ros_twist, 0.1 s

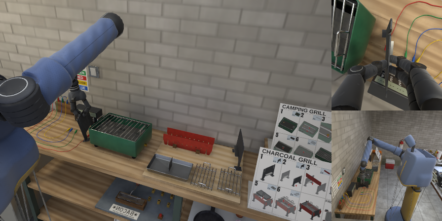R 726 -76 152, 2 -17 -98, -14 98 -17, 0, tips 0 -8 173, 15 12 176, -15 12 176. Base. Camera -522 -771 932, 87 10 -48, 15 -99 5

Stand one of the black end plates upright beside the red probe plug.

twist: {linear: {x: 0.008, y: -0.060, z: 0.007}, angular: {x: 0.45, y: 0.02, z: -0.01}}
gripper: {position: 0.000}
thumb: {thumb_x: 0.000, thumb_y: 0.000, thumb_z: 0.000}
index: {index_x: 0.000, index_y: 0.000, index_z: 0.000}
middle: {middle_x: 0.000, middle_y: 0.000, middle_z: 0.000}
cmd_vel: {linear: {x: 0.000, y: 0.000}, angular: {z: 0.00}}
